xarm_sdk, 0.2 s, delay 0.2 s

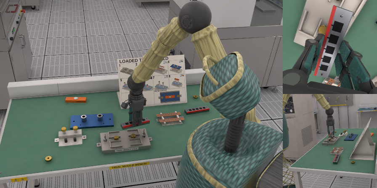R 634 -173 118, 0 0 -100, 91 -42 -1, 34. Base. Camera -223 731 1122, 56 -61 -56, -73 -69 3
arm.set_servo_cartesian([634.2, -172.8, 118.3, -179.7, 0.0, 64.9])
arm.set_gripper_position(256)
base.move(0.0, 0.0, 0.0)

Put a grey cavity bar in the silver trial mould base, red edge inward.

arm.set_servo_cartesian([672.2, -125.0, 81.7, -179.9, 0.1, 54.4])
arm.set_gripper_position(0)
